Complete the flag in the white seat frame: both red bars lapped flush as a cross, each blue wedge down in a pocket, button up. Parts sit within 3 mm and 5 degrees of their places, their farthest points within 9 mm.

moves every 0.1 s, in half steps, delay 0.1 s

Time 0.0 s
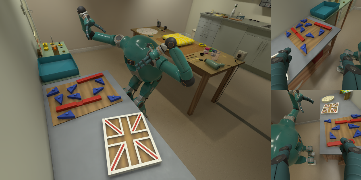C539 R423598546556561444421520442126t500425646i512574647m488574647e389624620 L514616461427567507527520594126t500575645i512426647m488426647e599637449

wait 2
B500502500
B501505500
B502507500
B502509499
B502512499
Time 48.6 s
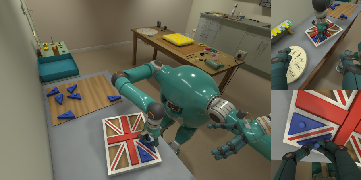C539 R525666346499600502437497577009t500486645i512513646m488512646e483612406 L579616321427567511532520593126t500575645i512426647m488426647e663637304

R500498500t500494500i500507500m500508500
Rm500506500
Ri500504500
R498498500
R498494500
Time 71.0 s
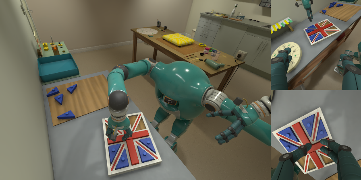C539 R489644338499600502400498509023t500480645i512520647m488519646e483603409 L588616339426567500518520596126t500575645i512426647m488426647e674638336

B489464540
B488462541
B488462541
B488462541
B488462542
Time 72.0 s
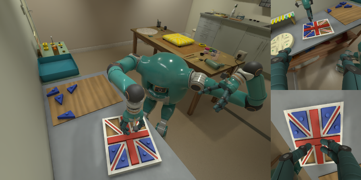C539 R503644349498600502402498479023t500480645i512520647m488519646e476603414 L597616379430567477488520597126t500575645i512426647m488426647e680638402

B491472531
B492475528
B493479523
B494483519
B495486515
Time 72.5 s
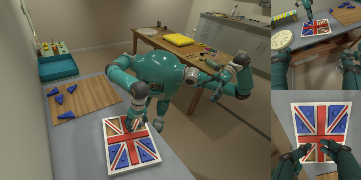C539 R507644353498600501405498469023t500480645i512520647m488519646e473603415 L597616392432567471478520596126t500575645i512426647m488426647e678638423

B497490511
B498494506
hold
hold
hold
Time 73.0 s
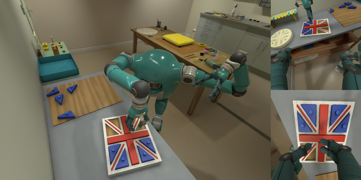C539 R508644354498600501405498467023t500480645i512520647m488519646e472603416 L597616395433567469476520595126t500575645i512426647m488426647e677638428

hold
hold
R497500503
R491500506
R475502515
R458502523498500500500
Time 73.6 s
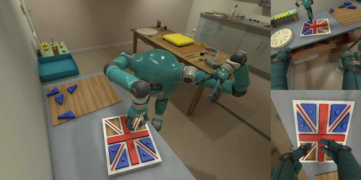C539 R506644355498600501406498467023t500480645i512520647m488519646e468604416 L597616395433567469476520595126t500575645i512426647m488426647e677637428

R439504534489500505500
R425504544480500509500
R420504549469502514500
R424506548460502521500
R428506549455502524500
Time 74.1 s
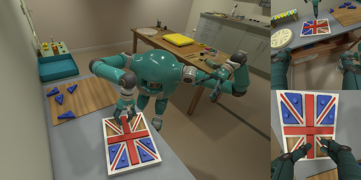C539 R488645365489598482406484470023t500480645i512520647m488519646e441603430 L597616395433567469476520595126t500575645i512426647m488426647e677638428

R425508552450502523500
R417508556457502519500
R406508559475502515500
R396508562490504511500
R392508563500506506500e445502607
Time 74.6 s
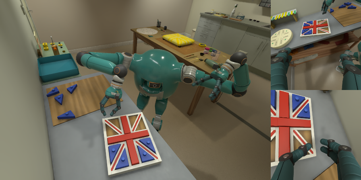C539 R464647379472582450411459482023t500480645i512520647m488519646e419605456 L597616395433567469476520595126t500575645i512426647m488426647e677638428

R394506562503508505500e457498606
R394506562505508505500e467500605
R392506563505506505500e474504610
R392508563506506507500e484500607
R392506563506508507500
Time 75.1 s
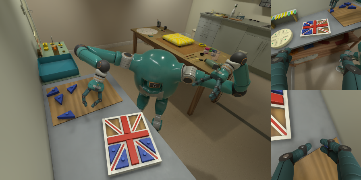C539 R434649396465582454412455487023t500480645i512520647m488519646e410605486 L597616395433567469476520595126t500575645i512426647m488426647e677638427

R394506560503508505500
R392508561507508502500
R394506560511506495500
R397506557520504482500
R403506550529504470500
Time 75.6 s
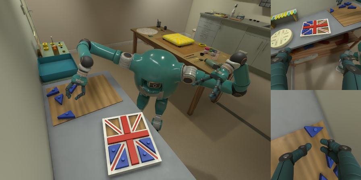C539 R405651413463585463411457488023t500480645i512520647m488519646e411605508 L597616395433567469476520595126t500575645i512426647m488426647e677638428

R412510543538504461500
R417514540541502459500
R422520541536500462500
R426528540526500473500
R438532532517500485500
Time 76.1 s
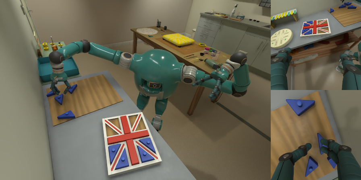C539 R383655425496600495402495482023t500480645i512520647m488519646e409607497 L597616395433567469476520595126t500575645i512426647m488426647e677638428

R464532520
R484524508502502500500
hold
hold
hold
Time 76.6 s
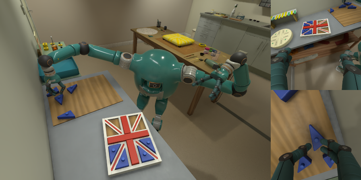C539 R376661429501600500401501483023t500480645i512520647m488519646e409608496 L597616395433567469476520595126t500575645i512426647m488426647e677637428

hold
hold
R502520500
R503536497500498502500t500503500i500496500m500497500
R501538498t500504500i500495500m500496500
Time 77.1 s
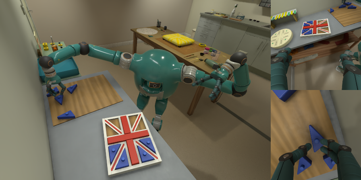C539 R376665429500600500402500482022t500480645i512519647m488519646e409609496 L597616395433567469476520595126t500575645i512426647m488426647e677637428

R500528500t500504500i500495500
R500516500t500504500i500495500m500496500
Rt500504500i500495500m500496500
Rt500504500m500496500
R500504500t500501500i500499500m500499500
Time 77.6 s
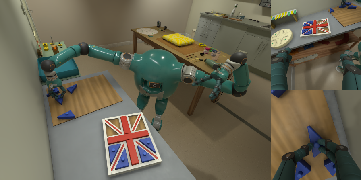C539 R376668428499600500402499482009t500486645i512512647m488513646e409609496 L597616395433567469476520595126t500575645i512426647m488426647e677637428

Rt500505498i500496498m500497499
Rt500511495i500491496m500493497
Rt500516492i500488495m500489495
R500498500m500490496
R502490500i500489496
R506470499t500514494
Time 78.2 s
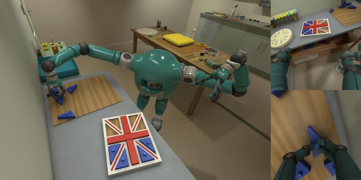C539 R376668428499600500402500482005t500489644i512511645m488511645e409609496 L597616395433567469476520595126t500575645i512426647m488426647e677638428

R515450496498500500500
R542430487488502503500
R569420478475504508500
R583434477461506516500
R591458475449510519500e522490593
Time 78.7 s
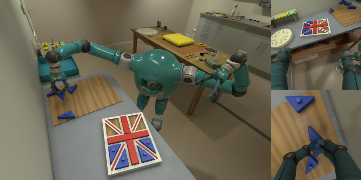C539 R389651424492598483402490485005t500489644i512511646m488511645e411605506 L597616395433567469476520595126t500575645i512426647m488426647e677637428

R596478473445512518500
R601488468445514512500
R612494463460514498500
R621498459477514483500
R625500456490514476500
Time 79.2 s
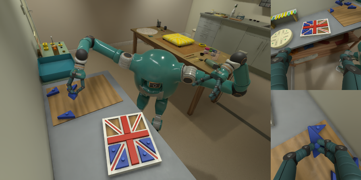C539 R418647414483584448402483505005t500489644i512511646m488511645e414604518 L597616395433567469476520595126t500575645i512426647m488426647e677637427

R625502456495514472500
R623502458495512472500
R626500459494514470500
R624500460497514472500e490496404
R624500460499514471500e499492393
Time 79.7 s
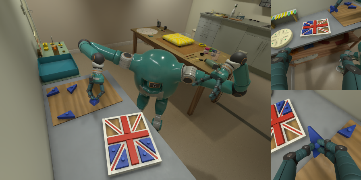C539 R453647403497584446402508518005t500489644i512511646m488511645e410604495 L597616395433567469476520595126t500575645i512426647m488426647e677637427

R626500461504514474500e510490378
R622504462513516478500e524488362
R614504462531516486500
R605508465550514493500
R601516466560512501500
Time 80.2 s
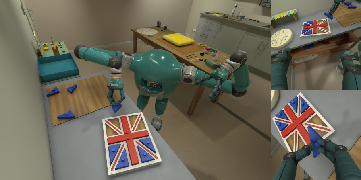C539 R484648394503594465408516536005t500489644i512511646m488511645e420600455 L597616395433568469476520595126t500575645i512426647m488426647e677637428

R595524467559510504500
R586538472545506505500
R571552478528502503500e578516424
R540548488513502501500
R517534494
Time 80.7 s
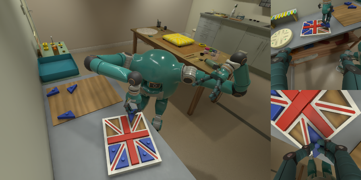C539 R504659388498600501410498544005t500489644i512511646m488511645e443603429 L597616395433567469476520595126t500575645i512426647m488426647e677638427

R504518499
hold
Ri500488495
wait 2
R497504497
R497508495500500502500
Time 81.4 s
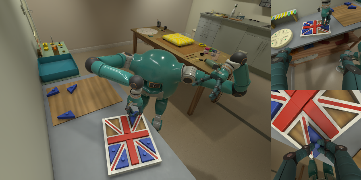C539 R505661388499600500410499544005t500489644i512511646m488511645e443604428 L597616395433567469476520595126t500575645i512426647m488426647e677638427

R497510495
R500512498
R500514500
R500516500
R500514500
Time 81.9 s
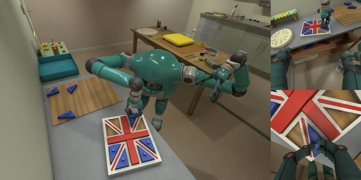C539 R504664387498600501410498544005t500489644i512511646m488511645e443606428 L597616395433567469476520595126t500575645i512426647m488426647e677638427

R500512500
hold
hold
hold
Rt500507497i500494498m500495499
R500498500t500499500i500499500m500499500
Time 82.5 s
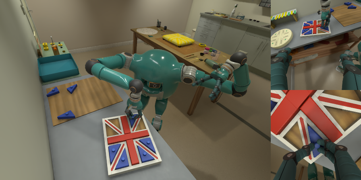C539 R504666387498600500410498544005t500489644i512511646m488511645e443607427 L597616395433567469476520595126t500575645i512426647m488426647e677638427

Rt500498500i500502500m500501500
Rt500498500i500503500m500503500
Rt500497500i500504500m500504500
Rt500495500i500506500m500506500
Rt500495500i500506500m500506500
Rt500496500i500504500
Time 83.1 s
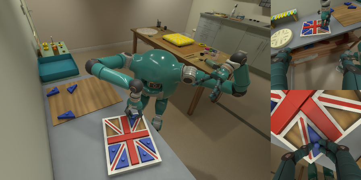C539 R504666387498600501410498544016t500483645i512516646m488516646e443606427 L597616395433567469476520595126t500575645i512426647m488426647e677638427

R498496500m500502501
R498490500t500498501m500501501
R491476504
R479462507
R449454517487502499500
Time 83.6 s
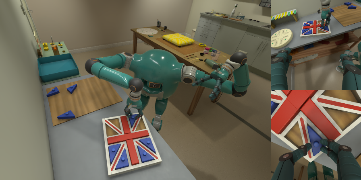C539 R503663388498600501410498544023t500479646i512519646m488519647e441604429 L597616395433567469476520595126t500575645i512426647m488426647e677638427

R416454526470502497500
R398464528455504495500e395484622
R398480528447506493500
R398490528444508492500
R393494527446508491500
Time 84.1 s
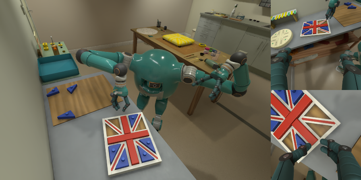C539 R480653393502594465412518544023t500479646i512519646m488519647e416603462 L597616395433567469476520595126t500575645i512426647m488426647e677638428

R386496531462510495500
R379498537482514501500
R379500541496514501500
R379500550500514502500
R381500559500516502500
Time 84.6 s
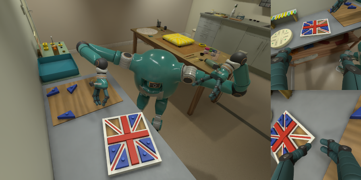C539 R448653402499583444418531548023t500479646i512519646m488519647e410605502 L597616395433567469476520595126t500575645i512426647m488426647e677638428

R387500566500516502500e526498611
R393498575501516504500e533502605
R402498583501514504500e540506601
R405500590504514501500
R410502591510514498500
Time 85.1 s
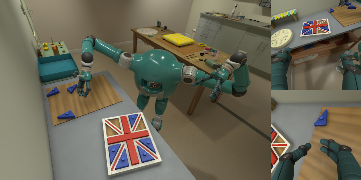C539 R419652422490583445424529559023t500479646i512519646m488519647e420605531 L597616395433567469476520595126t500575645i512426647m488426647e677638428

R417502585527514493500
R427502579546512486500
R435506570556508484500e474492455
R437510568560506483500e466498441
R438518563550504487500
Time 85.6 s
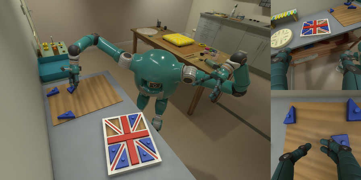C539 R398654445494597478433513574023t500479646i512519646m488519647e419603528 L597616395433567469476520595126t500575645i512426647m488426647e677637428

R441526559535502491500
R457530542520502497500
R476528521
R491518506
hold
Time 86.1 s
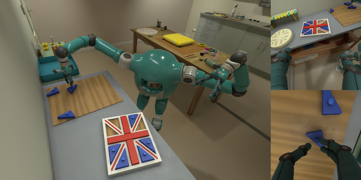C539 R387660457500600500435500576023t500479646i512519646m488519647e418603525 L597616395433567469476520595126t500575645i512426647m488426647e677638428

R500500500500500500500
hold
hold
R504520499
R504540501t500505500i500497501m500496500
R503540503t500506500i500496501m500495500
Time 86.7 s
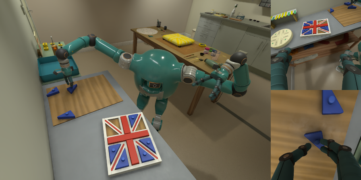C539 R387665457500600500435500576022t500480646i512519646m488519647e418603525 L597616395433567469476520595126t500575645i512426647m488426647e677637428

R500528502t500506500i500496500m500495500
R500516500t500506500i500494500m500495500
R500506500t500501500i500499500m500499500
Rt500507497i500494498m500495498
Rt500512494i500490496m500491496
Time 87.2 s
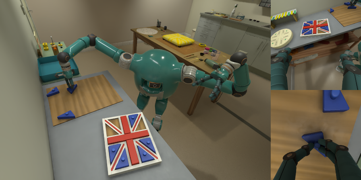C539 R387668457500600500435500576010t500487645i512514647m488513646e418603525 L597616395433567469476520595126t500575645i512426647m488426647e677637428

Rt500516492i500487495m500488495
hold
hold
R500498500
R501490498
R503472495
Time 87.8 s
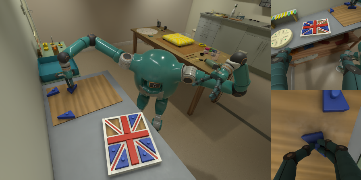C539 R387668457500600500435500576005t500489644i512512646m488511645e418602525 L597616395433567469476520595126t500575645i512426647m488426647e677638428

R510454489498500500500
R528434472490498502500e501504504
R548422453479496507500e503506512
R560436443465490515500e514506530
R561458441454486520500e525506547
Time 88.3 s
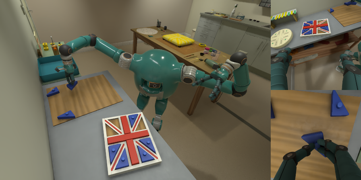C539 R396651447494599484432507573005t500489644i512512646m488511645e419603528 L597616395433567469476520595126t500575645i512426647m488426647e677637427

R561476441450482523500e527510551
R564486436453478525500e521512542
R574494425465474524500e501506506
R581496415478470520500e478500464
R586500408492468517500e458496426
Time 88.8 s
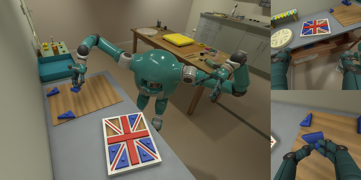C539 R415647428482584448416514552005t500489644i512512646m488511645e421605532 L597616395433567469476520595126t500575645i512426647m488426647e677638427

R585500406500468515500e453492396
R585500406503468514500e455496379
R588502407503470514500
R585500406502470516500
R586502408504468515500
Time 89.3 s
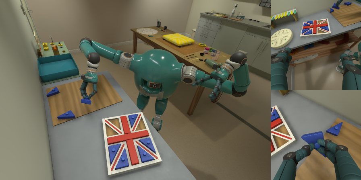C539 R439647402487582445403501525005t500489644i512512646m488511645e410605499 L597616395433567469476520595126t500575645i512426647m488426647e677637427

R584502408513470511500e502502349
R582502409523470509500e521498342
R573504415536472505500e540494343
R566510425549476500500
R563514430555482496500
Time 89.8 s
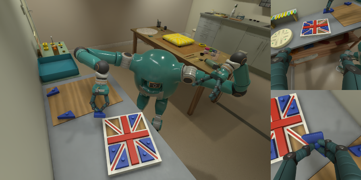C539 R459649379494594467400492497005t500489644i512512646m488511645e418604457 L597616395433568469476520595126t500575645i512426647m488426647e677637428

R561524433554484492500
R556536438542488493500
R546550447526494495500
R528548466512498499500
R511536485504500499500
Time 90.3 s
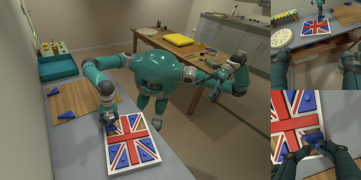C539 R473659366499600500401499486005t500489644i512512646m488511645e437609431 L597616395433568469476520595126t500575645i512426647m488426647e677637428

R501518496
hold
R500500500
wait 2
R500502500499500502500
R502504501499502504500
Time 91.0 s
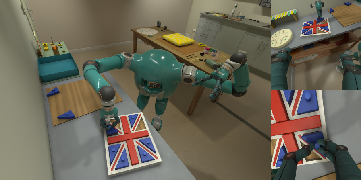C539 R473662365500600500401500486005t500489644i512512646m488511645e437611430 L597616395433567469476520595126t500575645i512426647m488426647e677637428

R502506501
R500510500t500513494i500488495
R498514500
R500516500
R500514500
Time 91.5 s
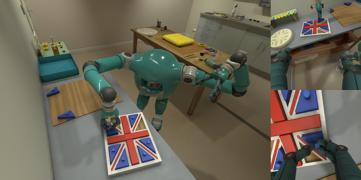C539 R473664365498600500401498487005t500489644i512512646m488511645e437612430 L597616395433567469476520595126t500575645i512426647m488426647e677637428

R500512500
hold
R500502500
hold
hold
Rt500507498i500494498m500495499
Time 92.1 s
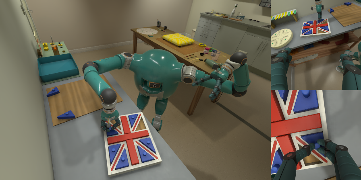C539 R473666365498600500401498487005t500489644i512512646m488511645e437613430 L597616395433567469476520595126t500575645i512426647m488426647e677637428

R500498500t500501500i500499500m500499500
Rt500499500i500502500m500501500
Rt500497500i500503500m500503500
Rt500496499i500504499m500504499
Rt500494500i500505500m500506500
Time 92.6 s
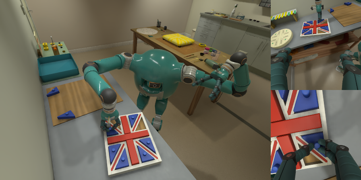C539 R473666365498600500401498487011t500486645i512515646m488514646e437612430 L597616395433567469476520595126t500575645i512426647m488426647e677637428

Rt500495500m500506500
Rt500496501m500504501
R500496500t500497501
R498488500
R489472507
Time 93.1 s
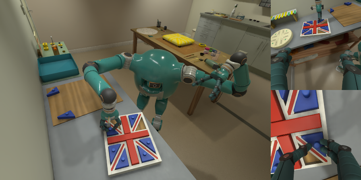C539 R473665365498600500401498487022t500480645i512518646m488519646e437612430 L597616395433567469476520595126t500575645i512426647m488426647e677637428

R477458516498500500500
R450452538485500506500
R426456558468500510500
R416470567454500514500e406478632
R417484565447498518500
